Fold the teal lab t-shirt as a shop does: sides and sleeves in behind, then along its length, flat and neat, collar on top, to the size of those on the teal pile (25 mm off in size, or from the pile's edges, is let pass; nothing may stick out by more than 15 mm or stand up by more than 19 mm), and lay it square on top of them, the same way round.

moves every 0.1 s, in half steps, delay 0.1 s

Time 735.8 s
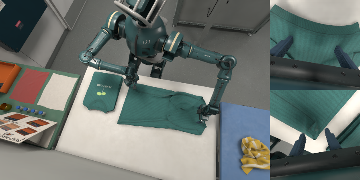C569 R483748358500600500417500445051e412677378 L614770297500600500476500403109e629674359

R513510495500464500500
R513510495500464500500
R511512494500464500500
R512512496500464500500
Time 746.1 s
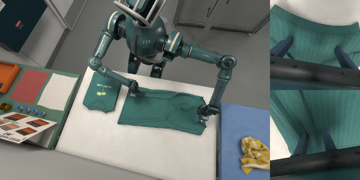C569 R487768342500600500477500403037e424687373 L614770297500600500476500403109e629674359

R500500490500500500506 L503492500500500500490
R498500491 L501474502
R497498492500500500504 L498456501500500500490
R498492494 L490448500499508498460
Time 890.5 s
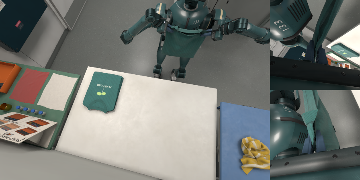C569 R559682432574566507478534409008e474704442 L606682420437566540478534409007e706681410

hold
hold
hold
hold
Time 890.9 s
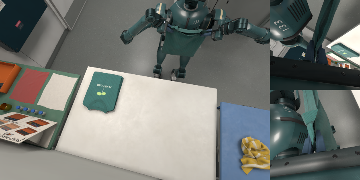C569 R559682432574566507478534409008e474704442 L606682420437566540478534409007e706681410

hold
hold
hold
hold
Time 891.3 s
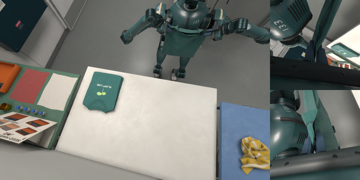C569 R559682432574566507478534409008e474704442 L606682420437566540478534409007e706681410

B501500500
B501498500
B502495500
B503493500
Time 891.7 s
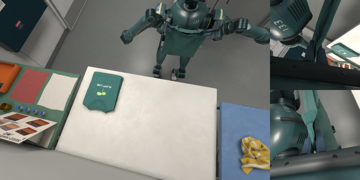C569 R559682431574566507478534409008e474704442 L606682420437566540478534409007e706681410

B505491500
B506488500
B507485500
B508483500
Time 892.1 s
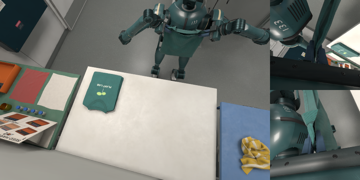C569 R554682430574566507478534409008e468704440 L601682419437566540478534409007e700681408

B509481500
B510479500
B511477500
B512474500
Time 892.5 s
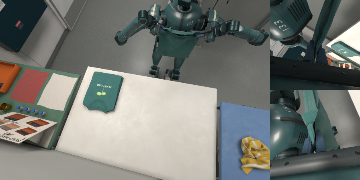C569 R545682428574566507478534409008e459704438 L592682417437566540478534409007e691681406

B513472500
B514471500
B515469500
B515467500
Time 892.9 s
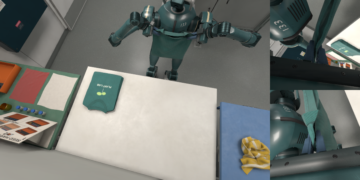C569 R532682426574566507478534409008e445704436 L579682415437566540478534409007e677681403

B516466500
B517465500
B517464501
B518462501
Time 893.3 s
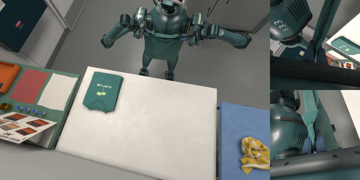C569 R518682423574566507478534409008e434704433 L565682412437566540478534409007e666681401

B518461500
B519460500
B519459500
B519459500
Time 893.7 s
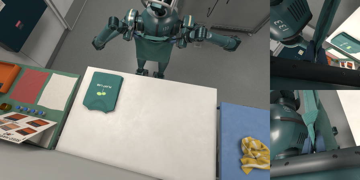C569 R501682419574566507478534409008e416704429 L548682408437566540478534409007e648681397

B519458500
B519459500
B520458500
B520459500
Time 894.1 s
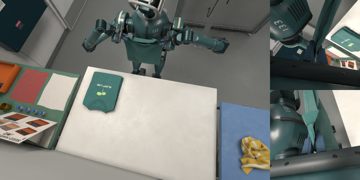C569 R480682415574566507478534409008e392704424 L527682404437566540478534409007e624681392

B519459500
B519459500
B519459500
B519461500
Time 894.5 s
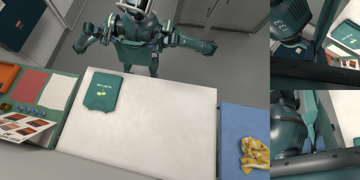C569 R463682411574566507478534409008e378704421 L510682400437566540478534409007e610681389

B518461500
B518462500
B517463500
B517465500
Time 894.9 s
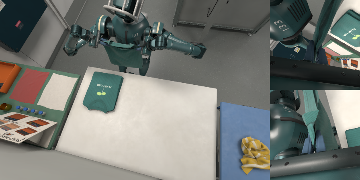C569 R443682407574566507478534409008e356704417 L490682396437566540478534409007e588681385

B516467500
B516467501
B514469500
B513471500
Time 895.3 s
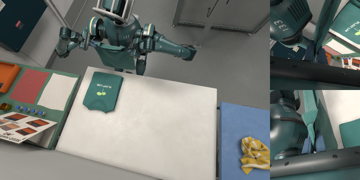C569 R430682404574566507478534409008e345704414 L477682393437566540478534409007e577681382

B513473500
B512475500
B511477500
B510479500
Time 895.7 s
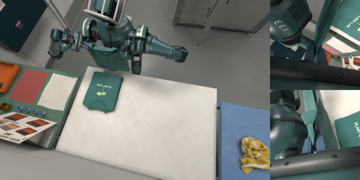C569 R417682401574566507478534409008e332704411 L464682390437566540478534409007e564681380

B509481500
B508484500
B506486500
B505488500
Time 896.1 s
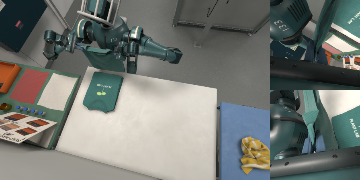C569 R408682399575566507478534409008e323704409 L455682388437566540478534409007e555681378

B504491500
B504493500
hold
B501498500
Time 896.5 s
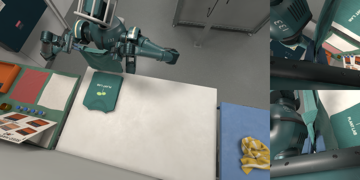C569 R403682398574566507478534409008e319704408 L450682387437566540478534409007e551681377

hold
hold
hold
hold
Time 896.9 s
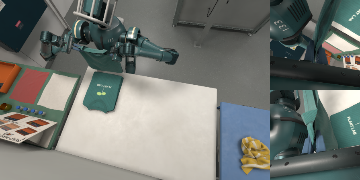C569 R403682398574566507478534409008e318704408 L450682387437566540478534409007e550681377

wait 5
R498508497 L498508497
R495516494 L495516494
R491522492 L494522492
R493524491 L493524491
R493526488 L494526489
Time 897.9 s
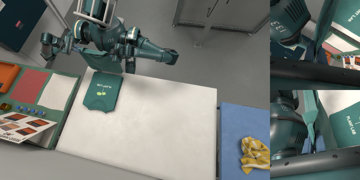C569 R402685397574566507478534409008e317708411 L449686386437566540478534409007e550683376

R495526487502498499500 L496526488502500499500
R495526487504498499500 L495528487504498499500
R495526484 L495526484
R494524479504500499500 L494524479504500499500
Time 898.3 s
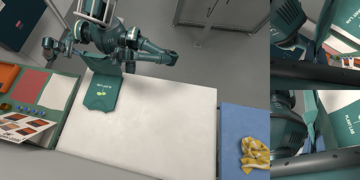C569 R401690395575566509479535409008e317711412 L448690384437566540479535409007e550684376

R493524475504500499500 L495522474504500499500
R493522472504500499500 L493522472506500498500
R495522471507500499500 L493520472506500498500
R493520472507500499500 L493520472506500498500
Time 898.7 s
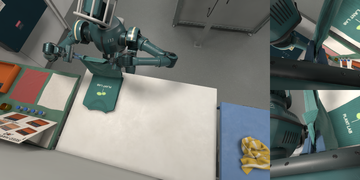C569 R400696389575565511480539410008e318715413 L447696378437565543479539410007e549687373

R492522471506500498500 L495522471
R493522472504500499500 L493522472504498499500
R495522474504500499500 L493522475506498498500
R495522474504502499500 L493522475506500498500
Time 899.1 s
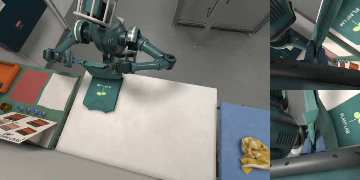C569 R398700384576564513480542411008e319718412 L445700373438564545480542411007e547688372

R494524477506500498500 L496522475504500499500
R496522478506500498500 L494520477504500499500
R496520478504500499500 L496520478504500499500
R494520479506500501500 L495520481504500499500
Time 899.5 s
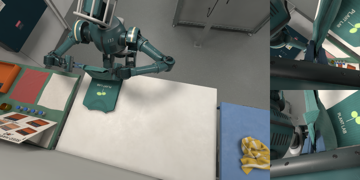C569 R397704379576563516481545413008e320720412 L444705368438563547480545413007e545690370

R496518482 L496518482504500499500
R498516484504500499500 L498516484504500499500
R497514487 L496514485
R497510492 L498508491
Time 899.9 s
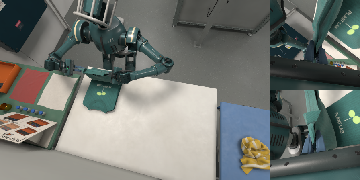C569 R396708375576562518481548414008e321722412 L443709364439562549480548414007e543692368

hold
R500500500
L500500500
hold
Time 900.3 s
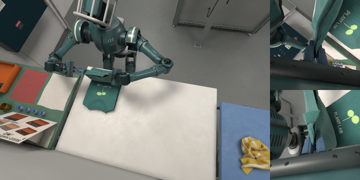C569 R396709374576562518481548415008e321722412 L443710363439562549480548414007e543692368

hold
L500500500503500500500
hold
hold
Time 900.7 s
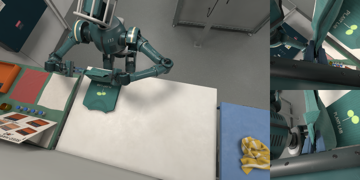C569 R396709374576562518481548414008e321722412 L443710363439562549480548415007e543693368

hold
R499508493503500500500 L499508493502500499500
R496516485504500499500 L496516485
R496524478506500498500 L494522479504500499500
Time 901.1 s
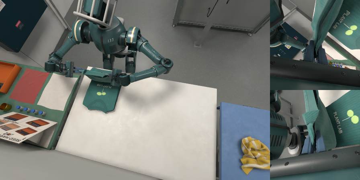C569 R396710373576562518481549415008e321723412 L443711362439562550480549415007e543693367

R494526477506500498500 L494524477506500498500
R495528474506500498500 L495528474507500499500
R493530472507502499500 L495530474507498499500
R495534471507500499500 L495532471506498498500
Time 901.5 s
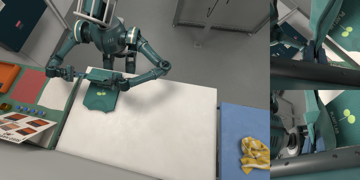C569 R394717367577560521481553417008e324725411 L442717356439559553481553418007e539696365

R494536469507500499500 L494534469506500498500
R493538468507500499500 L491538466506500498500
R491538466506500498500 L491538466507500499500
R493538465506500498500 L493538465509500498500
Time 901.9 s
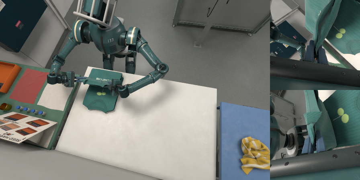C569 R393724361578558524482557420008e326727409 L440724350440558555482557420007e536698362

R492540463509500498500 L493540462509500498500
R492540463509500498500 L492540463508498497500
R492540463509500498500 L492540463506498498500
R493540465507500499500 L492540463507500499500
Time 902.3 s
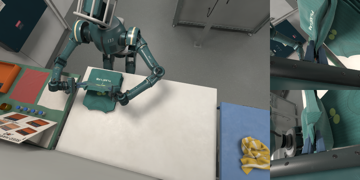C569 R391733352579555528484562424008e330729405 L438733342440555558483562423007e529703358

R494540464507500499500e517494479 L492540463509500498500
R493540465507502499500e512488480 L491540466508500497500
R493540465509502498500e517490479 L491538466508500497500
R493538468509500498500 L493536468509500498500
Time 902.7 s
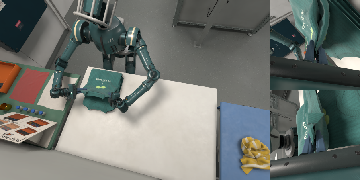C569 R390740346579553530484566427008e333728401 L437741335442553561483566427007e523706356

R494536469507500499500 L494536469507498499500
R493534472507500499500 L495536471506498498500
R495534474 L493534472506500498500
R496532475504500499500 L492532473
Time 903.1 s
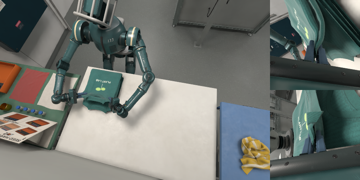C569 R388749339580550533485570431008e340726395 L436749328442550564484570431007e511710353

R496528475 L494528477503500500500
R497524480503500500500 L496524478502500499500
R496522482 L496522482502500499500
R497514490503500500500 L497512490
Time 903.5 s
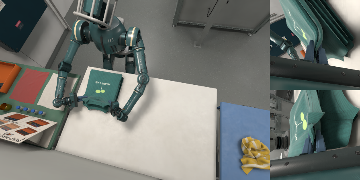C569 R387754334580549534485572432008e346724390 L434755324442549565484572432007e503713352

hold
hold
hold
L500502497
hold
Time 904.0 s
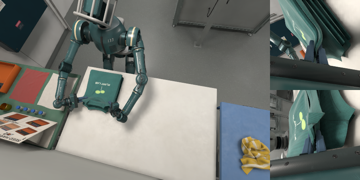C569 R387755334580549535485572432008e347724389 L434755323442549565484572432007e502713352

hold
L500500500
hold
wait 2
R499500496 L499502496
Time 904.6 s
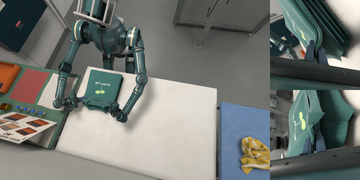C569 R387755334580549535485572432008e347724389 L434755323442549565484572432007e502713352

R498502494 L498502494
R498502491 L498502491
R498504491 L499502488
R500504490 L497504490
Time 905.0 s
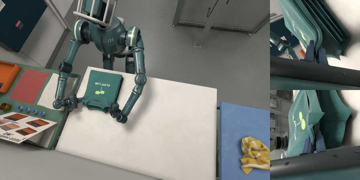C569 R387755332580549535485572432008e348723388 L434756322442549565484572432007e500713351

R498504491 L497504492
hold
L500502497
hold
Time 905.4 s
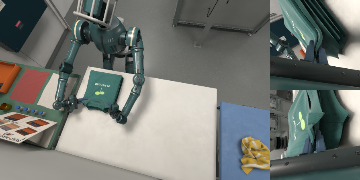C569 R387755331580549535486572432008e351721386 L434756321442549565484572432007e497713351

hold
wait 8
R501496502498502501512 L500496503500500500513
R502492506498502501524 L501492507500500500525
R502490509500500500500 L503488510
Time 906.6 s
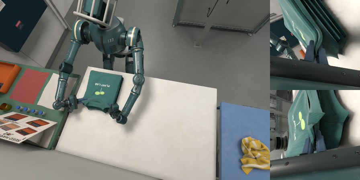C569 R387755331580549534484572432015e349722388 L434756321442549565484572432015e498713351

R502488509500500500522 L503488510500500500522
R502490509 L502490506500498500500
R501492504500504500500 L500492503500496500500
R498494494499508498500 L498494494498492501500
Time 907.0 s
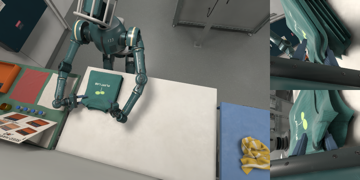C569 R387753333580550534484572432042e346723389 L434754323442549565485572432041e502712352

R495498487497508500500 L497498487497490502500
R492500481496510501500 L497500480496488501500
R493500478494514502500 L497500477496488501500
R492500476494516502500 L497500474493486501500
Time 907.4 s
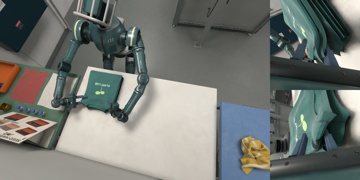C569 R386752330582550527479570432042e344723391 L434753320437550559490570429041e505712352

R490502475492514503500 L497500474491486502500
R492500473491514505500 L496500472490486500500
R491498472490514503500 L496498472490486500500
R489498476490512503500 L499496473490486500500
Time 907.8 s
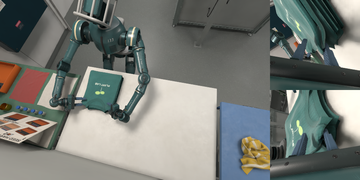C569 R384752325583554515470565430042e342723392 L433753314431553549497565424041e507711352

R489496476488510504500 L500494474487488500500
R488490479485510507500 L500492477484490500500
R488486481483510508500 L503486478482492499500
R486478488483506511500 L506478482479494499500
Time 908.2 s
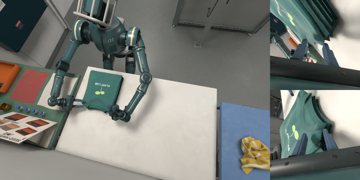C569 R382752321582557505463559428042e341723393 L433752309428557539503559419041e510710352

R487468493480502510500 L510468487476498498500
R486458501477496513500 L515460496474504500500
R488456507477494513500 L514456502474506500500
R492470506483494508500 L510470503482504499500
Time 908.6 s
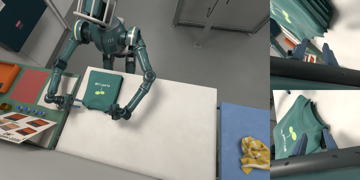C569 R379745319577563495458544421042e335721396 L435746307428563528504544411041e516705353

R497490502494498502500 L504488502
R500500500 L500500500500502500500
hold
hold
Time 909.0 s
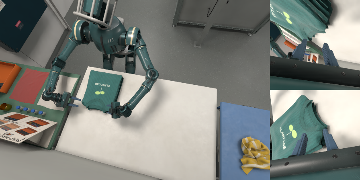C569 R378741320575566492458537417042e333720398 L436742307429566525502537407041e520703354

hold
hold
R501498507506506501508 L502498509500502500508
R500494516513510500500 L504496515
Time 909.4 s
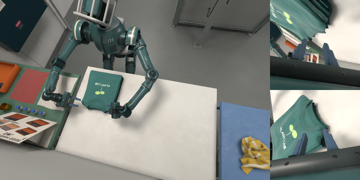C569 R378741320575566492458538417042e333720398 L436742307429566525502537407041e520703354

R499492521517514502500 L508492517499504498500
R502490522518514501500 L508492517497504500500
R502490522520516502500 L508494519497506500500
R501490524520516502500 L509494521497506500500
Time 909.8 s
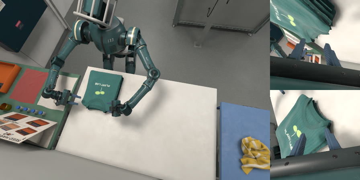C569 R378740324574567492450547427050e330720400 L437741311430566526499536407049e522702355

R500490526520518502500 L507492522499506498500
R501490527521518501500 L507492522499504498500
R501490527524518502500 L508494524497506500500
R502490529525518503500 L510494525497506500500e519488508
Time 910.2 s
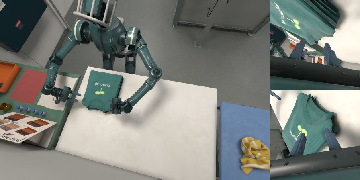C569 R379737331571570494439557445050e326719404 L439739316431567528495534406049e527701357

R502490529525520503500 L508492524497506500500
R502490529524522502500 L510492525497506500500
R502490529524522502500 L511494527497508500500
R502492532525520503500 L509492528496508498500
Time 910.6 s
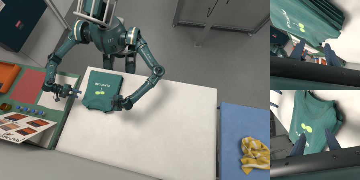C569 R379735337569572495431564466050e322718408 L442738321433568529491532406049e531700359

R502492532528522503500 L508492527496508498500
R502492532528522503500 L509494528497506500500
R505492532527522502500 L509496528499506498500
R503492533528524501500 L511496530499508498500
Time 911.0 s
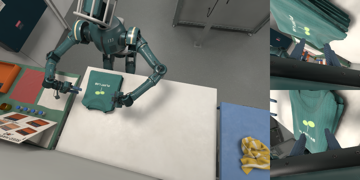C569 R380734343566575499426566491050e320717411 L444736327435569531487530405049e535699361

R503494533530524502500 L509496531496508498500
R503496533530524502500 L511496530496508498500
R506496533528524503500 L509496531497508500500
R504498535528524503500 L509498531497508500500
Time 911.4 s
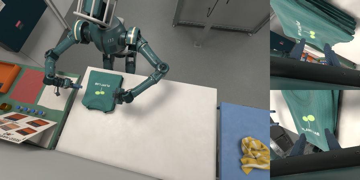C569 R381733350565576502425564519050e317715414 L446735334438571533482528406049e538698364

R504498535530524502500 L509500531497508500500
R506498533528526501500 L509500531497506500500
R506500533526528500500 L509500531497504500500
R506500533523530500500 L507500532497502500500
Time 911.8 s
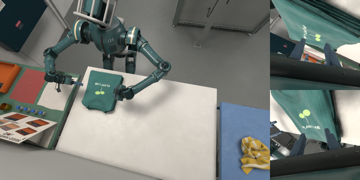C569 R382732358565576505431556545050e314714418 L447735340439572534478525406049e542698366

R505500532523530500500 L509500531497500500500
R505500532523530500500 L509500531497500500500
R506502533524530499500 L509502531497500500500
R506502533524530499500 L506502531497502500500
